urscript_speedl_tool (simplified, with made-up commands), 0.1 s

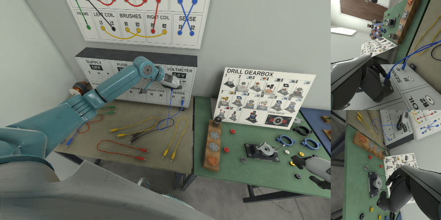R 468 455 104, 35 92 19, -47 0 88, 11, tips 18 28 106, 17 66 108, 6 43 74. L 38 434 512, 11 82 57, -98 0 19, 2, tips 18 -34 106, 18 -58 108, 6 -45 63. Base. Head 21 51. Camera 618, 0 77 64, 100 0 0

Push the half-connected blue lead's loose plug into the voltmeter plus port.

right: speedl(in_tool([0.000, 0.000, 0.000, 0.00, 0.00, 0.00]), a=5)
right: rq_move(225)
right: set_thumb([0.000, 0.000, 0.000])
right: set_index([0.000, 0.000, 0.000])
right: set_middle([0.000, 0.000, 0.000])
left: speedl(in_tool([-0.018, 0.005, 0.012, 0.07, 0.01, 0.09]), a=5)
left: rq_move(254)
left: set_thumb([0.006, -0.020, -0.025])
left: set_index([0.010, 0.020, -0.025])
left: set_middle([0.000, 0.000, 0.000])
set_base([0.000, 0.000, 0.00])
set_head([0.00, 0.00])
